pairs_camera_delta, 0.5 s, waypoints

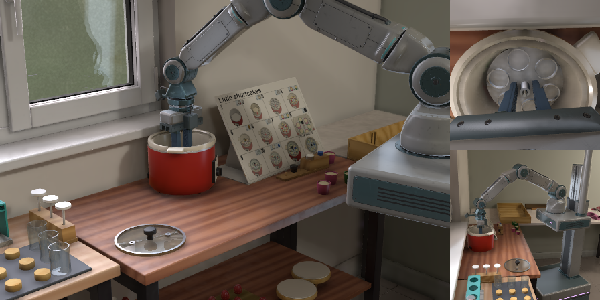R -113 9 1841, 1 95 31, 68 -23 69, 26. Base. Camera 1343, -1 -95 -31

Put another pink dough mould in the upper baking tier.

position x=+45 y=-63 z=-19 rotation rx=+0.0 ry=-0.1 rz=+0.0 grip=+21 | base forward=+0 left=+0 turn_left=+0.0
